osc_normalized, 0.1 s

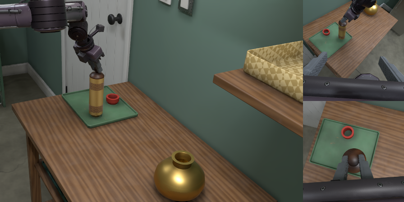R 590 -277 228, 48 4 -87, 8 -100 0, 22. L 416 28 468, 20 -71 -68, -91 -39 13, 110. Base. Camera -323 -1287 837, 69 54 -48, 65 -75 10

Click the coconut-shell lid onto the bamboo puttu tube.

[0.005, 0.000, 0.017, 0.000, 0.000, 0.000, -0.12, 0.003, -0.001, -0.001, 0.000, 0.000, 0.000, -1.00, 0.000, 0.000, 0.000]
